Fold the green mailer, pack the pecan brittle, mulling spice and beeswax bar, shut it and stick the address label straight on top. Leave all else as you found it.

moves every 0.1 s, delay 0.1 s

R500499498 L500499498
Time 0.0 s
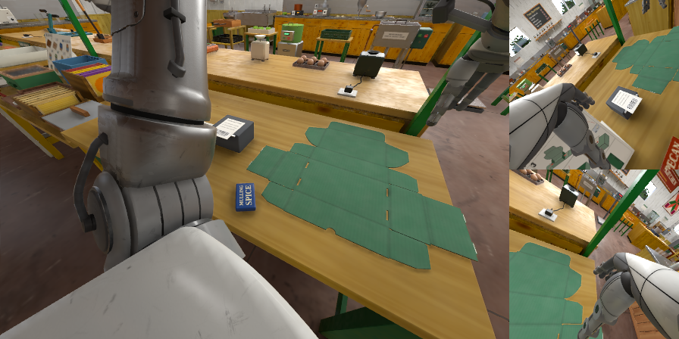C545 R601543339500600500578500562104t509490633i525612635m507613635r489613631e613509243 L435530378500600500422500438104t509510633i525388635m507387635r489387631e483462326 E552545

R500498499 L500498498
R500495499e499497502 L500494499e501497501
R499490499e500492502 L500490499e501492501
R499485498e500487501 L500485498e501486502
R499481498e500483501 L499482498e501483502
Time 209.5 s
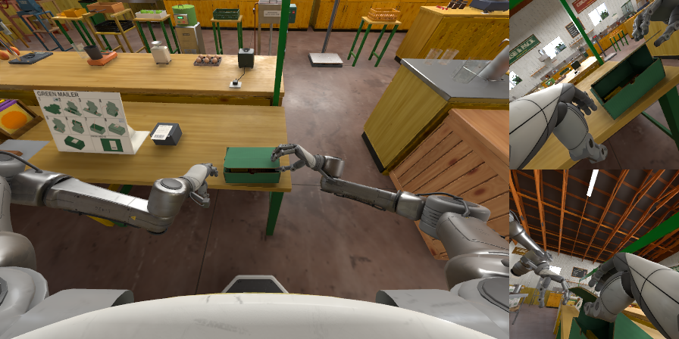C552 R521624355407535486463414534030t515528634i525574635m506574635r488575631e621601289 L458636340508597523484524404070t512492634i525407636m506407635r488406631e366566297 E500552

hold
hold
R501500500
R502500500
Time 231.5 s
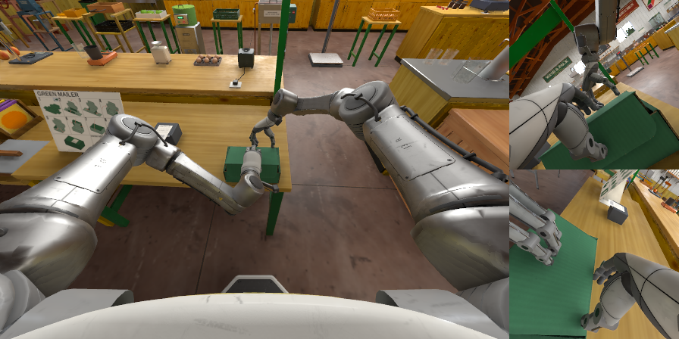C552 R510643400519596481408525530068t512510634i523595635m507593635r489594631e562557335 L501637367501586551497551414068t512490634i525407636m506406635r488406631e420571330 E500552

Rt500498500i502499500m500501500 L500485507494500500500t502490500
Ri503499500 L500486507494500500500
L500487508493500500500t501492500
Ri503499500 L500489508493500500500t501493500
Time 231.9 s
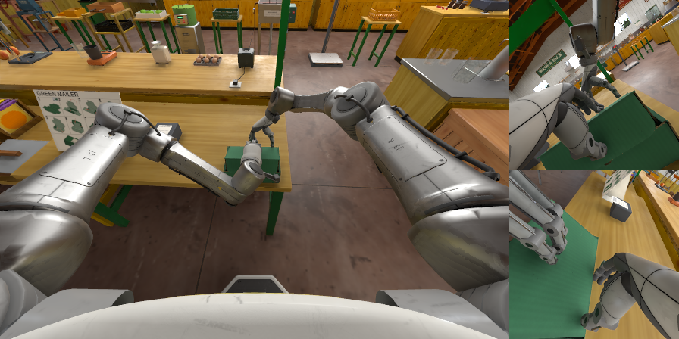C552 R510643400521596481408526530069t512509634i523594635m507593635r489594631e562556335 L501633369501590544497544410066t512489634i525407636m506406635r488406631e418565331 E500552

Ri503499500 L500490508494500500500t501494500
R500501496i504499500 L500493507495500500500t501495500
L500496506497500500500t501496500
L500498506498500500500
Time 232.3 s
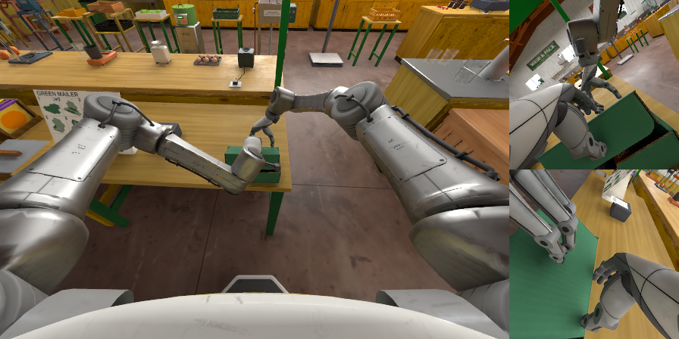C552 R510643401521596481408526530070t512508634i524594635m507594635r489594631e562556335 L501630371501594534497534406066t512489634i525407636m506406635r488406631e417560332 E500552

L500499505t501496500
Rt500501500 Lt501496500
hold
Ri503499501
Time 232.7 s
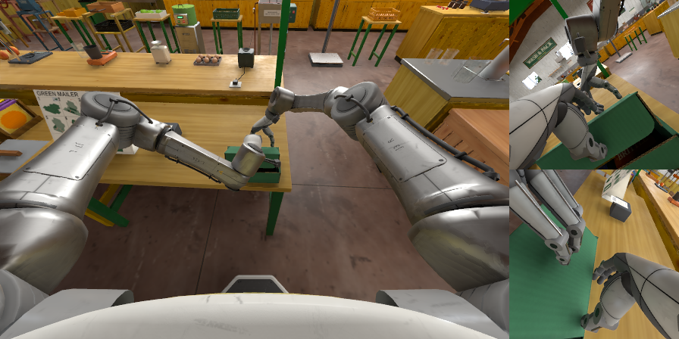C552 R510643400521596481408526530070t512508634i525594635m507594635r489594631e562556335 L501629373501595532497532405069t512491634i525407636m506406635r488406631e417559331 E500552

hold
Rt500501501 L500502499500499500500t501496500e503499501
Ri502499500 L500507498499499500500
L500510497
Rt500500499 L500511496499500500500
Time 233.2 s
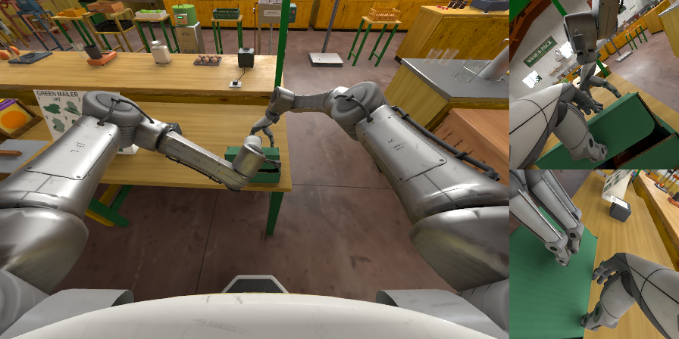C552 R510643400521596481408526530069t512509635i525594636m507594635r489594631e562556335 L501632372501595531498531405069t512491634i525407636m506406635r488406631e417560332 E500552

L500511496499500500500
L500512496498500500500
L500509497
hold
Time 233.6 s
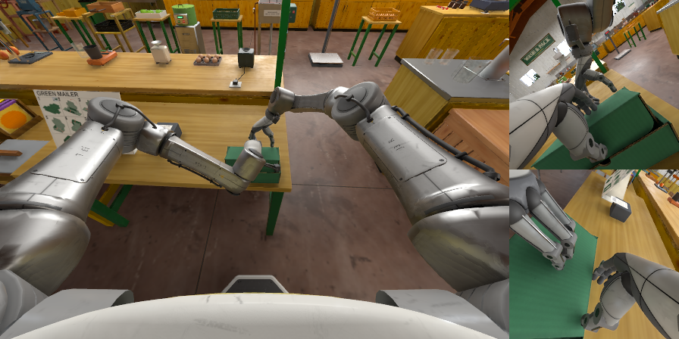C552 R510643400521596481408526530069t512508633i525593635m507594635r489594631e562556335 L501636371501596529498529404069t512491634i525407636m506406635r488406631e417563331 E500552

hold
L500500499
Ri501499500 L500501498t500500501i500496500m500496500r500496500
L500501498t499505501i500493500m500493500r500493500
L500501497t499508500i500491500m500491500r500491500
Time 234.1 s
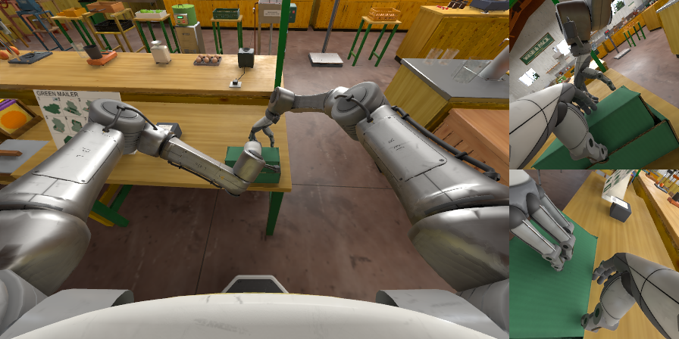C552 R510643400521596481408526530069t512508633i525593635m507594635r489594631e562556335 L501637370501596529498529404077t511495634i525403636m506403635r488402631e417564331 E500552

Ri501500500 L500501497t499507500
L500502496t499506500
L500502495t500502500
L500502495
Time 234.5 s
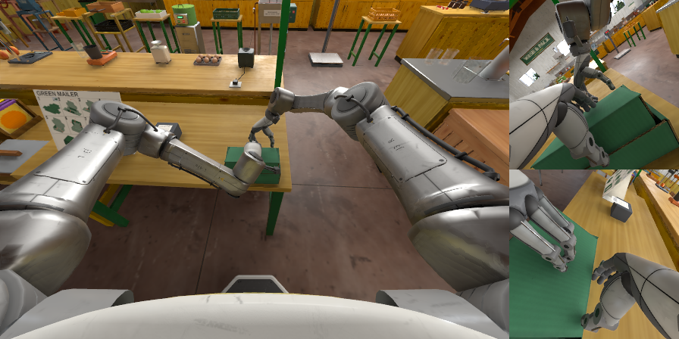C552 R510643400521596480408526530068t512508633i526593635m507594635r489594631e562556335 L501638369501596529498529404090t510503634i525397636m506397635r488396631e417565331 E500552

L500502495
Ri500501500 L500503496e502501500
L500504496e502502500
L500505495e503503500
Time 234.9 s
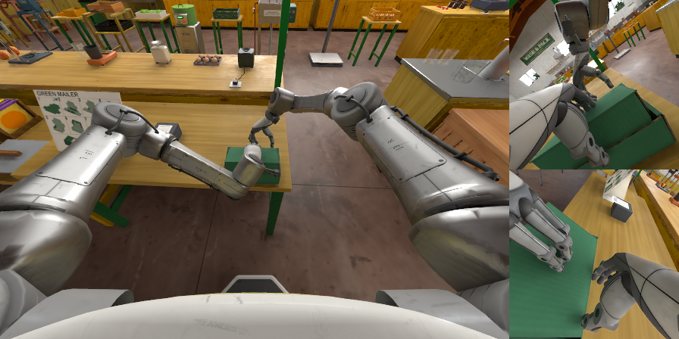C552 R510643400521596480408526529068t512508633i525593635m507594635r489594631e562557335 L501639368501596529497529404090t510502634i525396636m506396635r488396631e418566331 E500552

Ri500502500 L500508494
L500510495
L500511496i500502500
L500510496
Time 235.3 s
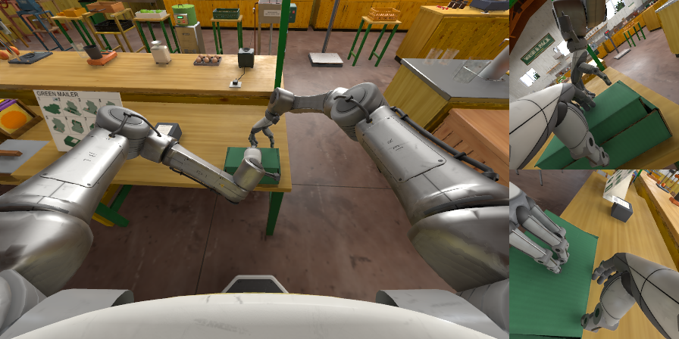C552 R510643400521596480408526529069t512508633i525594635m507594635r489594631e562557335 L501642366501596529498529404091t510502634i525395635m506395635r488396631e418567330 E500552

L500508497i501502500m500503501
L500507498i501502500
Ri499500500 L500505498i500502500
L500503498i499500500m500504500
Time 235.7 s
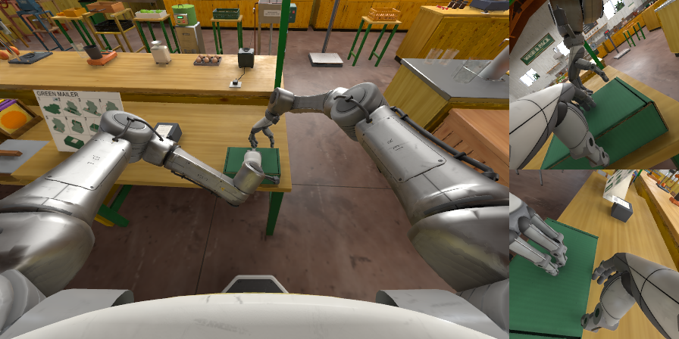C552 R510643400521596480408526529069t512508633i525594635m507594635r489594631e562557335 L501646366501596530498530405090t510502634i525397635m506394636r488396631e419571330 E500552

Lm501505500
hold
Lm500506500
R501498499 L500500499m500507500
R501493505 L500495499
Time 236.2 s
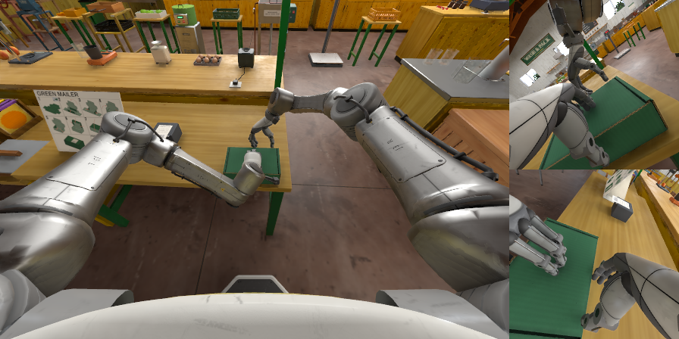C552 R510643400521596480408526529069t512508633i524594635m507594635r489594631e562557335 L501646366501595530497530405090t510502634i525396635m507395635r488396631e419571330 E500552

R501486510 L500488499e499491502
R501475510 L500473500m500502500e497480504
R501468505 L500463499m500497500e495475504
R501474501 L500471499m500496500e496480503
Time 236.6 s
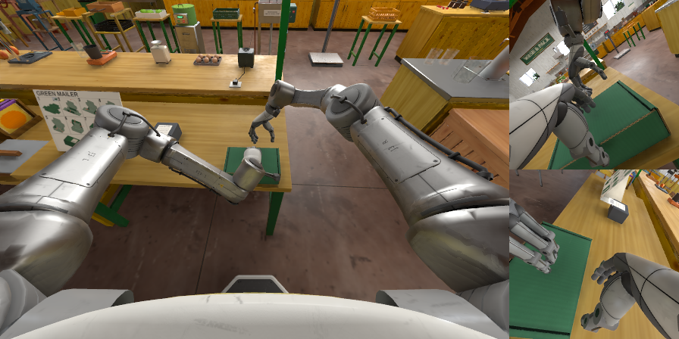C552 R511635404521596480408526529069t512508633i524594635m507594635r489594631e559555335 L501637365501596529497529404088t510502634i524397635m507399635r488396631e418564331 E500552

L500487499e498492501
hold
hold
hold
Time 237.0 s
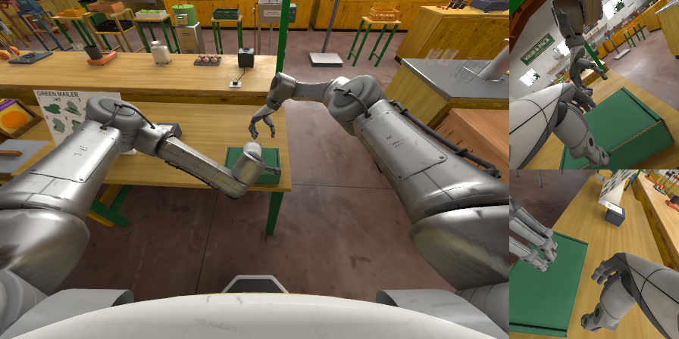C552 R511632405521596480408526529069t512508633i524594635m507594635r489594631e559553335 L501634366501596529498529404089t510502634i524397635m507397635r488396631e417562331 E500552

hold
R501498496 L501499498
L501499498
hold
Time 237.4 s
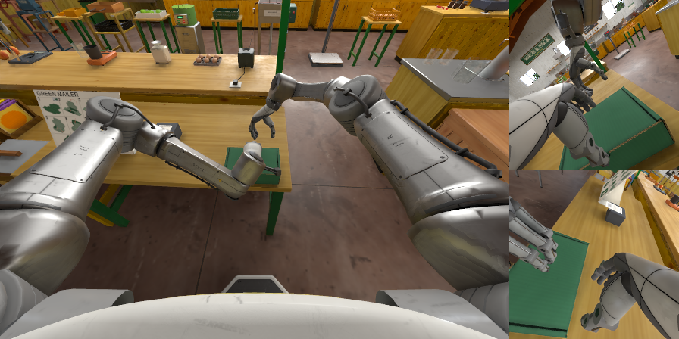C552 R511632404521596480408526529069t512508633i524594635m507594635r489594631e559553335 L501634366501596529498529404089t510502634i524397635m507397635r488396631e417562331 E500552

hold
B503502499
B511510497
B522520493
B532529490
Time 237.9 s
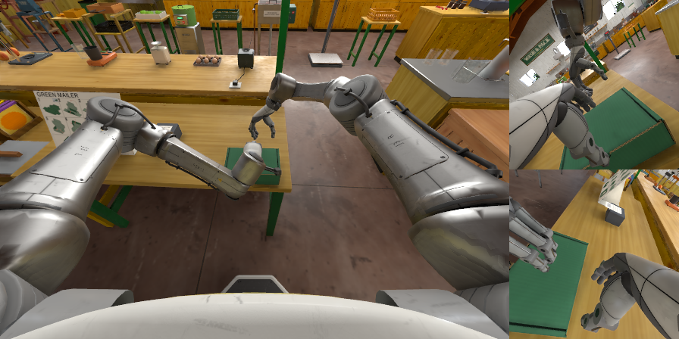C552 R510632405521596481408526529069t512508633i524594635m507594635r489594631e558553336 L501634366500596529497529404089t510502634i524397635m507397635r488396631e416562332 E500552

R496502501499499499500 B539535489
B542538489
B540536488
B534530490
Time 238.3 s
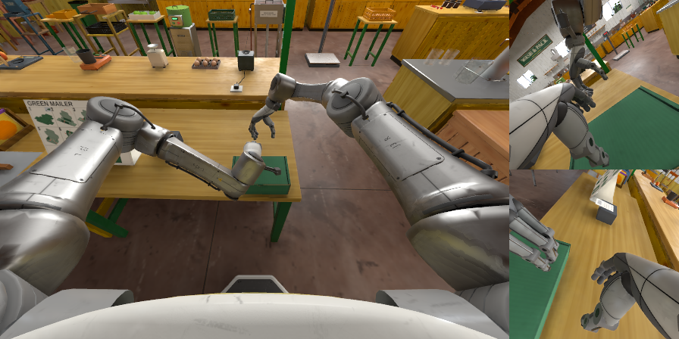C552 R511633404522595480408527528069t512508633i524594635m507594635r489594631e559554335 L501634366501596529498529404089t510502634i524397635m507397635r488396631e417562331 E500552

B524522493
B512511496
hold
hold
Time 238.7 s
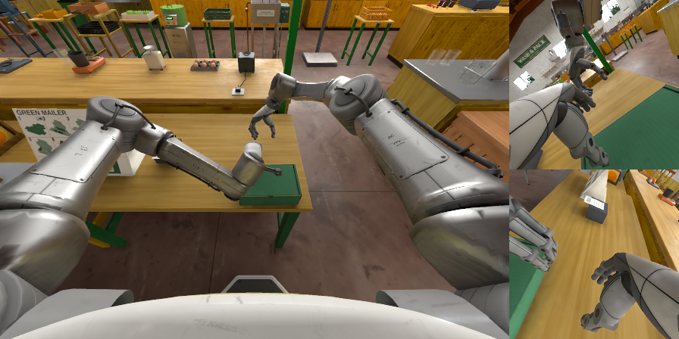C552 R511633403522595480408527528069t512508633i524594635m507594635r489594631e561552334 L502634365501596529498529404089t510502634i524397635m507397635r488396631e419562330 E500551

hold
hold
hold
hold
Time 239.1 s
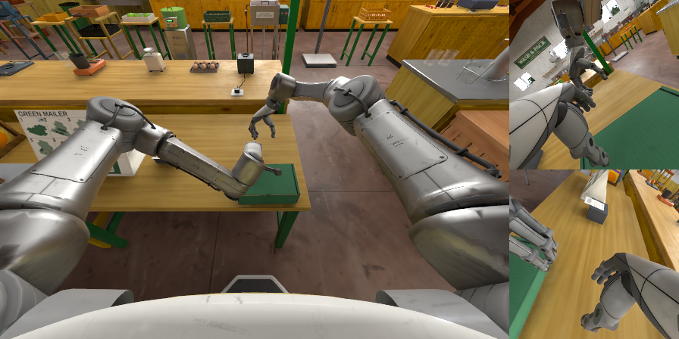C552 R511632404522596480408527528069t512508633i524594635m507594635r489594631e559554335 L501634366501596529498529404089t510502634i524397635m507397635r488396631e417562331 E500552

hold
hold
hold
hold
